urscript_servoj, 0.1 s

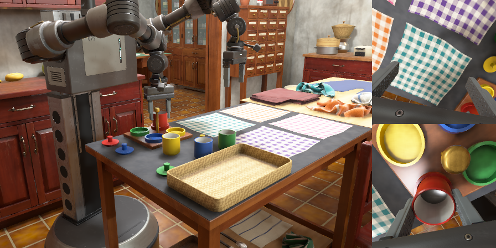R joints 107 -11 -108 110 -65 9 -121, 370 50 67, 0 0 -100, -50 -87 0, 59. L joints 121 24 -124 85 -72 30 148, 588 255 196, 0 0 -100, 0 -100 0, 110. Torso joints 642. Base. Camera 1182 -866 418, -57 76 -30, 80 59 -1
servoj([1.8673, -0.1871, -1.8817, 1.9138, -1.1316, 0.1557, -2.1050]) # right
rq_move(119) # right
servoj([2.1198, 0.4103, -2.1696, 1.4877, -1.2554, 0.5265, 2.5803]) # left
rq_move(0) # left
set_torso([0.642])
set_base([0.000, 0.000, 0.0000])

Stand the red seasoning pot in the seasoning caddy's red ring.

servoj([1.8649, -0.1931, -1.8946, 1.9119, -1.1192, 0.1487, -2.1029]) # right
rq_move(142) # right
